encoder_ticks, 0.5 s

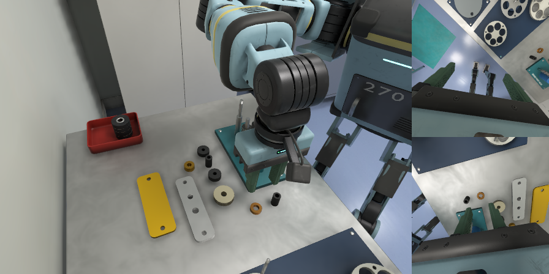R joints 135 31 -96 89 -77 91 -2, 550 -150 95, 0 0 -100, 87 -50 0, 38. L joints 151 30 -95 95 -63 98 -114, 483 130 216, 0 0 -100, 0 -100 0, 110. Torso joints 363. Base. Camera 837 -53 491, -55 -44 -71, -63 77 1
3587,2396,950,3065,1172,3088,2029,38,3767,2392,966,3128,1336,3166,746,110,363,0,0,2048

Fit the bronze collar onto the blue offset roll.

3527,2395,928,3076,1118,3030,2038,38,3767,2392,966,3128,1336,3165,746,110,363,0,0,2048
